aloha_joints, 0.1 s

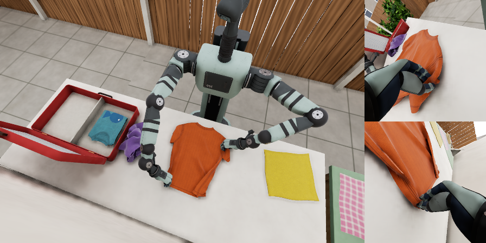R joints 91 12 43 39 8 -52 -114, 650 -108 19, 21 2 -98, -5 100 1, 0, tips 13 33 105, 19 43 106, 2 39 106, -11 38 102. L joints 107 62 49 127 30 -8 -118, 345 159 14, 1 -1 -100, -5 100 -1, 14, tips 13 -26 105, 17 -53 105, 3 -51 104, -11 -53 102. Torso joints 689. Base. Camera 826 46 1082, -46 -16 -87, -33 94 0
[1.859, 1.076, 0.851, 2.210, 0.532, -0.147, -2.051, 0.17, 0.013, -0.026, 0.105, 0.017, -0.053, 0.105, 0.003, -0.051, 0.104, -0.011, -0.053, 0.102, 1.596, 0.213, 0.759, 0.672, 0.132, -0.912, -1.992, 0.00, 0.013, 0.033, 0.105, 0.019, 0.043, 0.106, 0.002, 0.039, 0.106, -0.011, 0.038, 0.102, 0.689, 0.000, 0.000, 0.000]

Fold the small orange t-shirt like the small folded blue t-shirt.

[1.850, 1.058, 0.853, 2.204, 0.527, -0.140, -2.041, 0.07, 0.013, -0.031, 0.105, 0.018, -0.049, 0.105, 0.003, -0.049, 0.105, -0.011, -0.048, 0.102, 1.594, 0.211, 0.759, 0.667, 0.132, -0.915, -1.991, 0.00, 0.015, 0.060, 0.093, 0.016, 0.027, 0.099, 0.005, 0.031, 0.102, -0.011, 0.038, 0.102, 0.689, 0.000, 0.000, 0.000]
